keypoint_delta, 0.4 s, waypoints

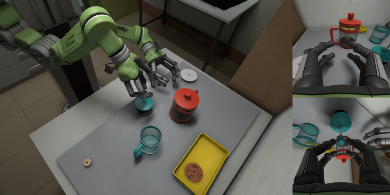R 19 460 365, 52 85 -12, 22 0 97, 24, tips 18 -20 146, 18 20 145, -18 20 145, -18 -19 145. L 117 514 468, 53 24 -81, -84 0 -55, 36, tips 18 26 146, 18 -26 146, -18 -25 146, -18 26 146. Base. Camera 600, 3 81 59, 100 -4 0

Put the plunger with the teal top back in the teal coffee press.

R502504499500499495502499506t500498501i500502501m500502501r500497501 L500500500t500499500i500501500m500500500r500500500 B500500500
